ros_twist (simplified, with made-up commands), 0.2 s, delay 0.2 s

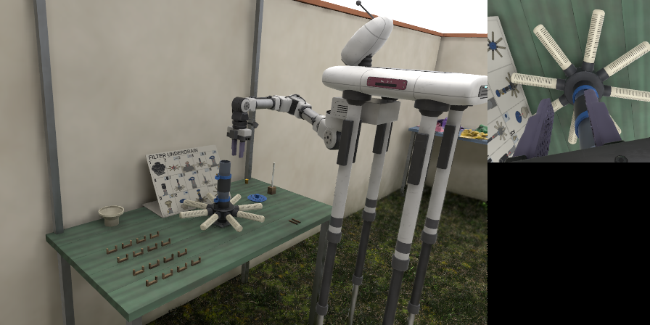R 602 243 305, 0 1 -100, -100 1 0, 34. Base. Camera -531 1436 744, 65 -71 -28, -72 -69 6

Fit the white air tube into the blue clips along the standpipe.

twist: {linear: {x: 0.053, y: -0.267, z: -0.061}, angular: {x: -0.01, y: 0.00, z: 0.00}}
gripper: {position: 0.034}
cmd_vel: {linear: {x: 0.000, y: 0.000}, angular: {z: 0.00}}
